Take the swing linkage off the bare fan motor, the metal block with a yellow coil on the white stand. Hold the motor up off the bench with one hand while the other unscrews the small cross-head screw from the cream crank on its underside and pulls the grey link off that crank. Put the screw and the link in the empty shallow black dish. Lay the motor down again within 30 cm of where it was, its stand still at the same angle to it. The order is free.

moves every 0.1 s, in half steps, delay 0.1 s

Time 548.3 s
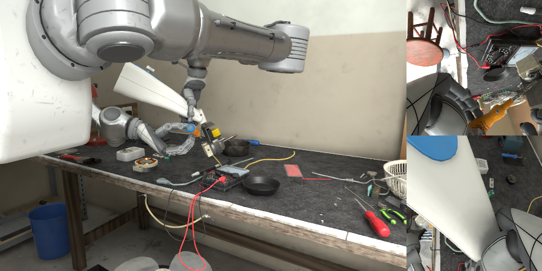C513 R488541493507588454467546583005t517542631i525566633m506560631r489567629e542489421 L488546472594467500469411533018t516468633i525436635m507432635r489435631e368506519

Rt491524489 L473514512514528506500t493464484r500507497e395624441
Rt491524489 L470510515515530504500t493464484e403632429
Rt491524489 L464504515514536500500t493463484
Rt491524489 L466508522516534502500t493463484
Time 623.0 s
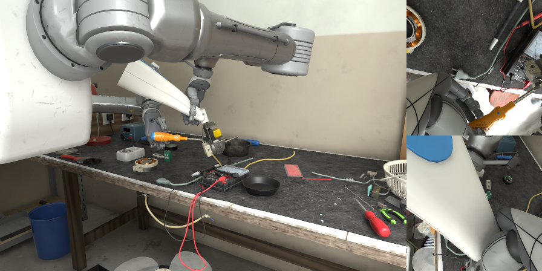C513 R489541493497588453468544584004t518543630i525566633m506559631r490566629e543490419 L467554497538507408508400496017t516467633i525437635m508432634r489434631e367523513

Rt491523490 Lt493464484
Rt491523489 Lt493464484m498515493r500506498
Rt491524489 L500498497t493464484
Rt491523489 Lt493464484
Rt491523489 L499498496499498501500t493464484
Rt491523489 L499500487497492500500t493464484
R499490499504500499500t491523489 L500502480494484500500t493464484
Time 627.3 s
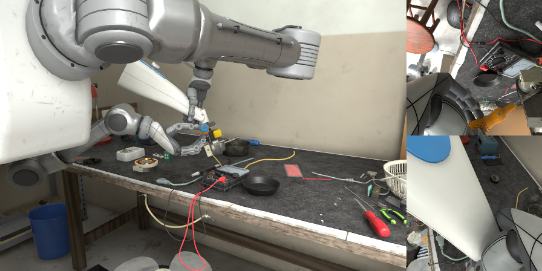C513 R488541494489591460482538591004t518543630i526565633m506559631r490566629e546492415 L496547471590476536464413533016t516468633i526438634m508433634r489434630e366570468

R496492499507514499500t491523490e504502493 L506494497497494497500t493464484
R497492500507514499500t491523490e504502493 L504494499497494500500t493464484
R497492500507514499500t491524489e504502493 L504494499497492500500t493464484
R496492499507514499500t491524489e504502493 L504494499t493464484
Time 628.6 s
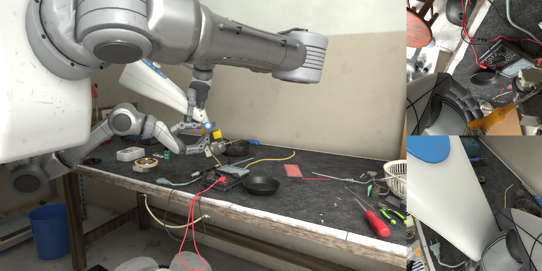C513 R487541494481593468496532595004t518542630i525565633m506559631r489566629e548494412 L498546471587477543461414532016t516468633i526438634m508433634r489434630e370573461

Rt491524489 L477502500507520502500t493464484
Rt491524489 L472504502510524502500t493464484
Rt491523489 L472500502508522500500t493464484
Rt491523489 L479496501506516500500t493464484
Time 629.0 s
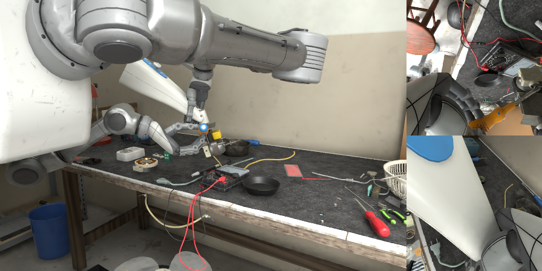C513 R487541494481593468496532595004t518543630i525566633m506559631r489566629e548494412 L495547471592476532466412533016t516468633i526438634m508433634r490434631e363568470

Rt491523489 L484490498504512501500t493464484
R501490499499496496500t491523490 L482490498506516503500t493464484r500506498
R501490499496492496500t491523490 L473494501507524504500t493464484
R500492500496488496500t491523489 L466502508510532504500t493464484m498515493
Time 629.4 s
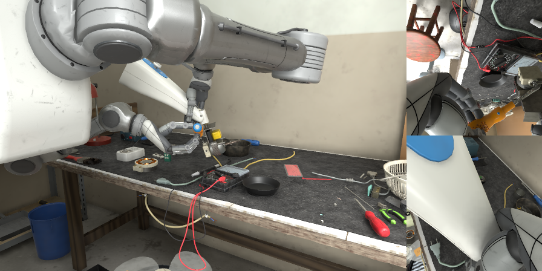C513 R487541494481593467496532594004t518543630i525566633m506559631r489566629e548493412 L491546471595476521470411533016t516468633i526438634m508433634r490434631e358562480

R499492499499488496500t491524489 L463506511513538504500t493464484
R499490499499488496500t491524489 L462508515514538503500t493464484
R500490497499488496500t491523489 L463508519513538502500t493464484
R500490497497488497500t491523489 L467508524513538502500t493464484
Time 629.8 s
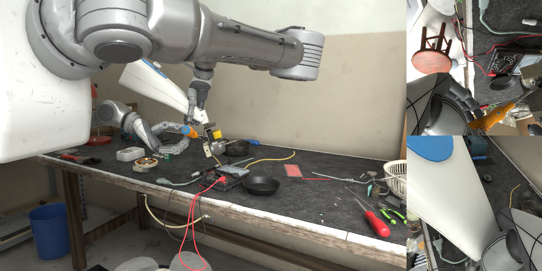C513 R488541494485592463488536593004t518543630i525566633m506559631r489566629e547492413 L484547472598479495482407532016t516468633i526437635m506433634r490434631e348545497

R501492499497488497500t491523489 L470506526514538503500t493464484
R501490499499488496500t491523489 L471504525514538503500t493464484
R501490499499488496500t491523490 L471504525513538502500t493464484
R501490499499488496500t491523490 L473504527513538502500t493464484
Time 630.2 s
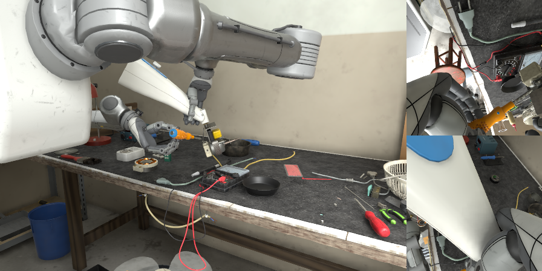C513 R488541494488590459480538590004t518543630i525566633m506559631r489566629e546491415 L477549476593483468492404527016t516468633i526437635m506433634r490434631e343534503

R501492499497488497500t491523489 L474504528513538502500t493464484
R501492499497488497500t491524489 L478504529513538502500t493464484
R500492497497490497500t491523489 L483502531513536502500t493464484
R500490497t491523489 L485500534516536502500t493464484
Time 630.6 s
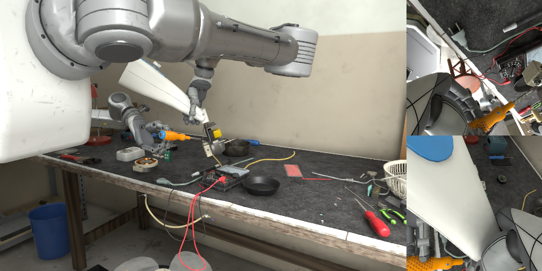C513 R489540494492589455473541587004t518543630i525566633m506559631r489566629e544490417 L471551482581488443500402520016t516468633i526437635m506433634r490434631e344533504

R500490497501498496500t491523489 L488500534514538503500t493464484
Rt491523490 L491502531514534503500t493464484
Rt491523490 L493500527511530503500t493464484
Rt491523489 L496500515507518502500t493464484
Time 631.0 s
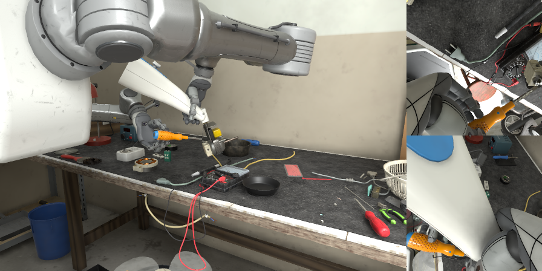C513 R489540493494588454471543586004t518543630i525566633m506559631r489566629e544490418 L468552488564496423506401510016t516468633i526437635m506433634r490434631e352528509

Rt491524489r500493498 Lt493464484
Rt491523489 L499498496t493464484
Rt491523489 L499496496t493464484
Rt491523490 Lt493464484
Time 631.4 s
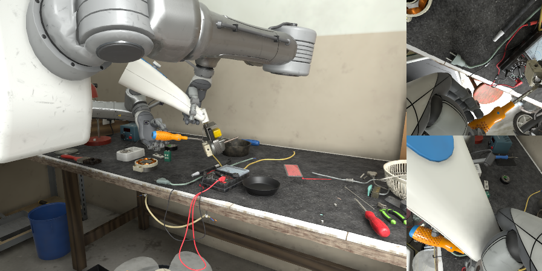C513 R489540493494588454471543586004t518543630i525566633m506559631r489566629e544490418 L467552490558498418507401507016t516468633i526437635m506433634r490434631e355526510

Rt491523490 L504498496t493464484
Rt491523489 L507498496t493464484
Rt491523489 Lt493464484
Rt491523489 L501500496t493464484
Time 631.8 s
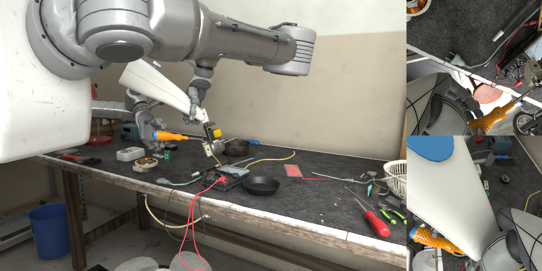C513 R489540493494588454471543586004t518543630i525566633m506559631r489566629e544490418 L468552490558498419507401507016t516468633i526437635m506433634r490435631e356526510

Rt491523490 L500502497t493464484
Rt491523490 L500502497t493464484
Rt491523490 L501500499t493464484
Rt491523489 L500500500t493464484
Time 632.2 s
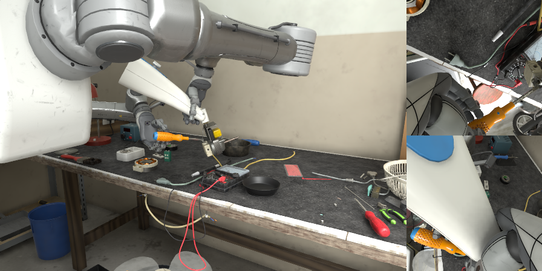C513 R489540493494588454471543586004t518543630i525566633m506559631r489566629e544490418 L468553490558498419507400507016t516468633i526437635m506433634r490434631e356527510

R499492499t491523489 Lt493464484
Rt491523489 L497500500t493464484
Rt491523490 Lt493464484
Rt491523490 L499498501t493464484
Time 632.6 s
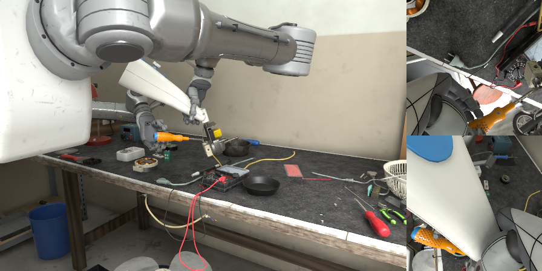C513 R489540493494588454471543586004t518543630i525566633m506559631r489566629e544490418 L468553491558498418507400507016t516468633i526437634m506433634r490434631e356527510

Rt491523490 Lt493464484
Rt491523489 Lt493464484
Rt491523489 Lt493464484
Rt491523489 L500500494t493464484
Rt491523490 L502500493t493464484
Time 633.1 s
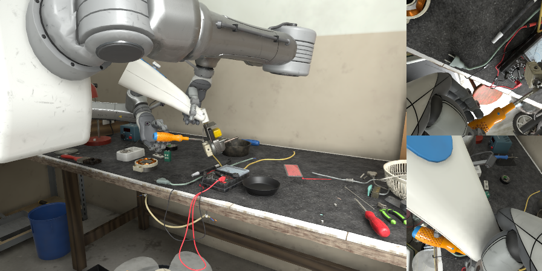C513 R489540493494588454471543586004t518543630i525566633m506559631r489566629e544490418 L468553491558498418507400507016t516468633i526437634m506433634r490434631e356527510

Rt491523490 L503502494t493464484
Rt491523490 Lt493464484
Rt491523489 Lt493464484
Rt491523489 Lt493464484
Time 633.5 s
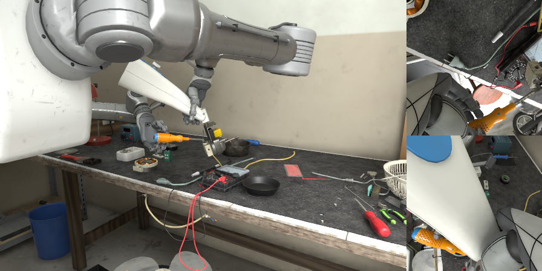C513 R489540493494588454471543586004t518543630i525566633m506559631r489566629e544490418 L469554491558498418507400507016t516468633i526438634m506433634r490434631e356527510

Rt491523489 Lt493464484
Rt491523490 Lt493464484
Rt491523490 L499496499t493464484
Rt491523490 L497494500t493464484
Rt491523489 L497492500t493464484
Rt491523489 L499494501t493464484
Rt491523489 L499496501t493464484
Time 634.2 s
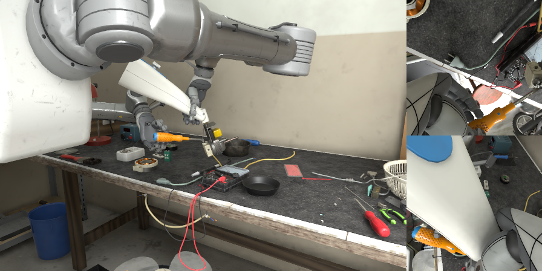C513 R489540493494588454471543586004t518543630i525566633m506559631r489566629e544490418 L468554491558498419507400507016t516468633i526438634m506433634r490434631e356527510

Rt491523490 Lt493464484
Rt491523490 Lt493464484
Rt491523490 Lt493464484
Rt491523489 L501498496t493464484
Rt491523489 L502500493t493464484
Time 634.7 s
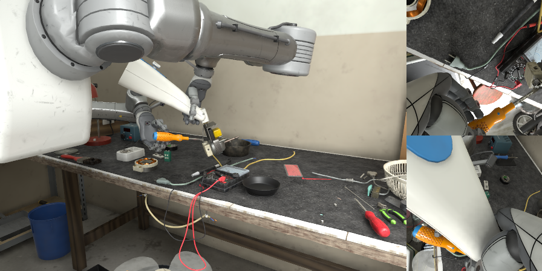C513 R489540493494588454471543586004t518543630i525566633m506559631r489566629e544490418 L468553491558498418507400507016t516468633i526438634m506433634r490434631e356527510

Rt491523489 L502500493t493464484
Rt491523490 L502502493t493464484
Rt491523490 L501500496t493464484
Rt491523490 Lt493464484
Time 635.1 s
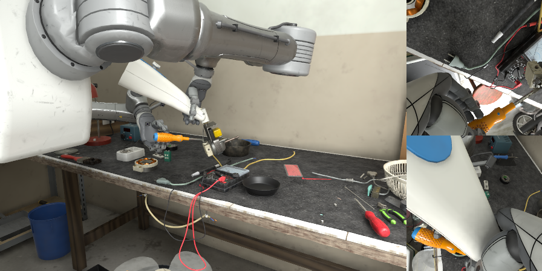C513 R489540493494588454471543586004t518543630i525566633m506559631r489566629e544490418 L469554491558498418507400507016t516468633i526438634m506433634r490434631e356527510

Rt491523489 Lt493464484
Rt491523489 Lt493464484
Rt491523489 Lt493464484
Rt491523490 L499496499t493464484
Rt491523490 L497494497t493464484r500507497
Rt491523490 L497492497t493464484
Rt491523489 Lt493464484
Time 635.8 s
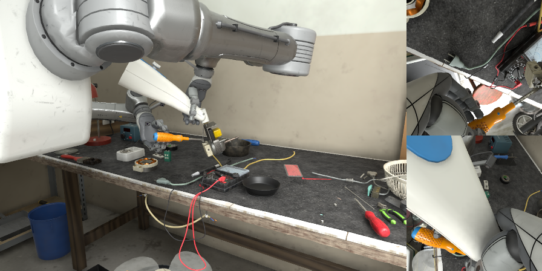C513 R489540493494588454471543586004t518543630i525566633m506559631r489566629e544490418 L468554491558498419507400507016t516468633i526438634m506433634r490434630e356527510

Rt491523489 L499494496500500500500t493464484r500505498
Rt491523489 L499494496t493464484
Rt491523490 Lt493464484
Rt491523490 Lt493464484
